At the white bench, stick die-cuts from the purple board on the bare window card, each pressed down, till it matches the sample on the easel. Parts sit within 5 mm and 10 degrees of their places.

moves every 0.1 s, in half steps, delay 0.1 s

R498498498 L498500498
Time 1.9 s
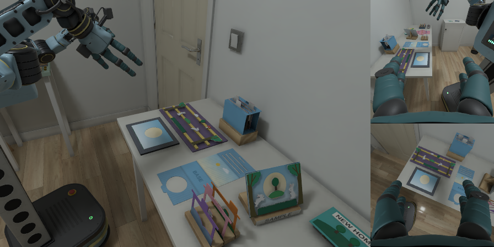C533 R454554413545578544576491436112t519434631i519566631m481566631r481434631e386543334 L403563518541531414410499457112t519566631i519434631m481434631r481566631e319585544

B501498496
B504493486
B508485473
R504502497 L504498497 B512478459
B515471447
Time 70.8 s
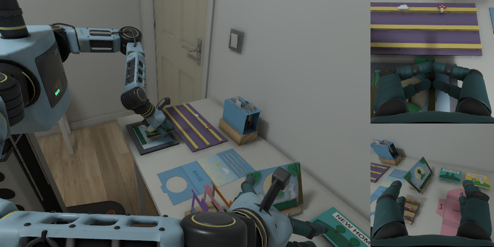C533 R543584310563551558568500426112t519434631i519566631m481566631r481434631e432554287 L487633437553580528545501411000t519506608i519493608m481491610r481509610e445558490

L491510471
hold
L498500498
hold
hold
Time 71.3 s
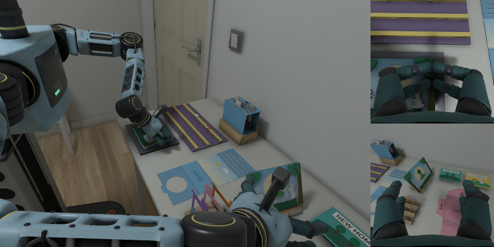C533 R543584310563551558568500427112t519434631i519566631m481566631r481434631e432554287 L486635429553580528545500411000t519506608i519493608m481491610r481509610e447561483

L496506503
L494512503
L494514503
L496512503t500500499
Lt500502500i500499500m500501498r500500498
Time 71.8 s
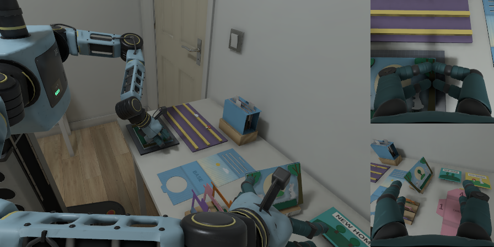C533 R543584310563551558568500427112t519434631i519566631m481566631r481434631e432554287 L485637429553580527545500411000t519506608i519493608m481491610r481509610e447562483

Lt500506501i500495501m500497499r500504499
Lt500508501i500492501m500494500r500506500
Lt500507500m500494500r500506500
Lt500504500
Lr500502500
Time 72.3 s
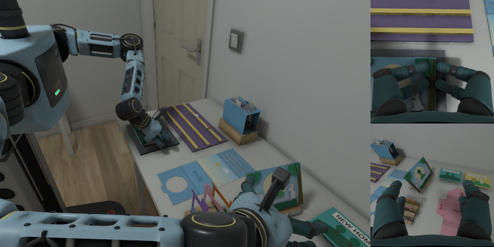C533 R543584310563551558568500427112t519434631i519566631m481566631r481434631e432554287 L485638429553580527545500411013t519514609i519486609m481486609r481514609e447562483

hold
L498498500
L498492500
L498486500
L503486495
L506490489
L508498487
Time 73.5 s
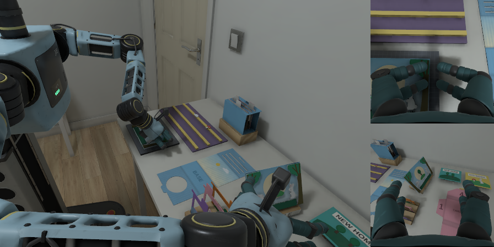C533 R543584310563551558568500427112t519434631i519566631m481566631r481434631e432554287 L487637426553580528545500411014t519515609i519485609m481485609r481515609e448562481

hold
hold
L500506502m500498503
Lm500497504
hold
Lm500496505
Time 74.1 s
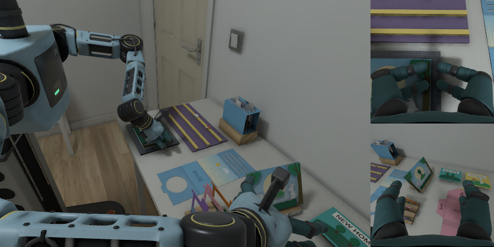C533 R543584310563551558568500427112t519434631i519566631m481566631r481434631e432554287 L487638427553580528545501411014t519515609i519485609m481487606r481515609e448563481

L498502500
L497496496m500495506
L497488496m500495506
L498484498
L497478505t500511501i500489501m500484504r500511501
L495474509t500522511i500477513m500475511r500524513
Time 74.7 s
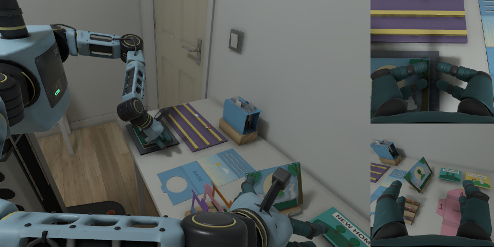C533 R543584310563551558568500427112t519434631i519566631m481566631r481434631e432554287 L487636426553580527545501411014t519515609i519485609m481483611r481515609e448562481

L491462520500502498500t500529520i500468522m500470519r500532522e497468523
L489444536500504498500t500538519i500461519m500465516r500539519
L482426555501506496500t500529511m500475510
L477414572501506496500i500482503m500483503r500518503
L471408584501506496500t500507500i500491500m500491500r500509500
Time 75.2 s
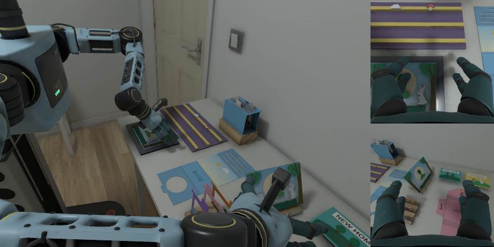C533 R543584310563551558568500427112t519434631i519566631m481566631r481434631e432554287 L486627431555579526543500410100t519559631i519443632m481442631r481557631e447555488

L468408592502506498500
L468414592504506497500
L471422586504506497500
L475438571
L480456552502502498500
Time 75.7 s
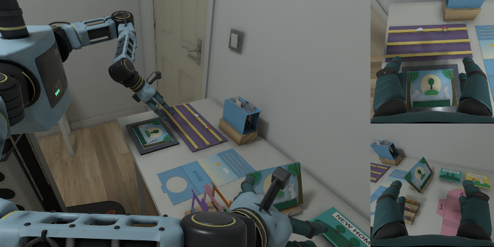C533 R543584310563551558568500427112t519434631i519566631m481566631r481434631e432554287 L480609449559578524538499408112t519566631i519434631m481434631r481566631e435543508

L489472532
L495486517
hold
hold
hold
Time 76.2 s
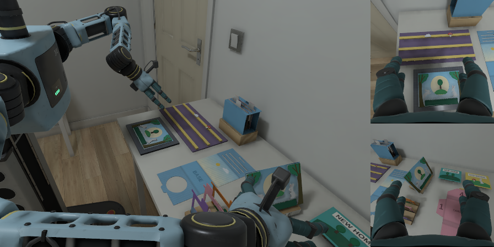C533 R543584310563551558568500427112t519434631i519566631m481566631r481434631e432554287 L478602456560577524537500407112t519566631i519434631m481433631r481566631e428540515

hold
hold
hold
hold
hold
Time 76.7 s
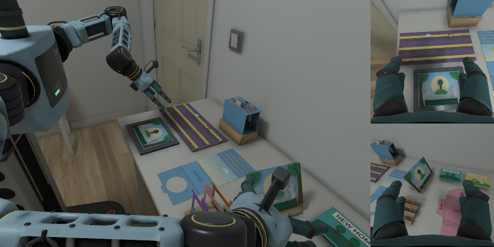C533 R543584310563551558568500427112t519434631i519566631m481566631r481434631e432554287 L478602456559577524538500407112t519566631i519434631m481433631r481566631e428540515

hold
hold
hold
hold
hold
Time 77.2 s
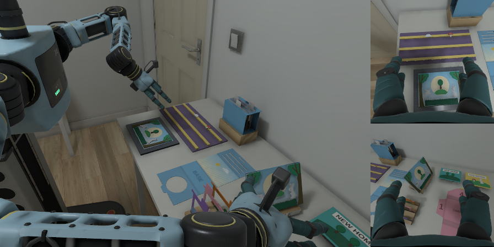C533 R543584310563551558568500427112t519434631i519566631m481566631r481434631e432554287 L478602456559577524538500407112t519566631i519434631m481434631r481566631e428540515

done
